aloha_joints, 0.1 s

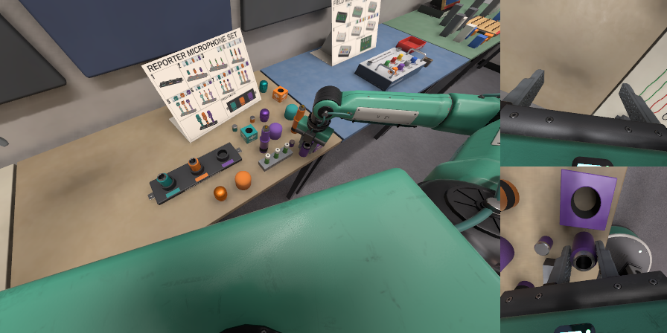R joints 72 74 -88 127 -103 81 109, 427 -347 42, -1 0 -100, -82 -57 1, 34. L joints 98 80 -74 113 -79 112 -107, 448 459 298, -1 0 -100, -60 80 1, 110. Torso joints 594. Base. Camera 118 -20 568, 48 -15 -86, -30 -95 0
[1.713, 1.401, -1.298, 1.978, -1.373, 1.947, -1.875, 1.00, 1.262, 1.291, -1.539, 2.210, -1.797, 1.415, 1.903, 0.31, 0.594, 0.000, 0.000, 0.000]

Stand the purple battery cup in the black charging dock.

[1.713, 1.401, -1.298, 1.978, -1.373, 1.947, -1.875, 1.00, 1.270, 1.292, -1.532, 2.215, -1.787, 1.426, 1.904, 0.22, 0.594, 0.000, 0.000, 0.000]
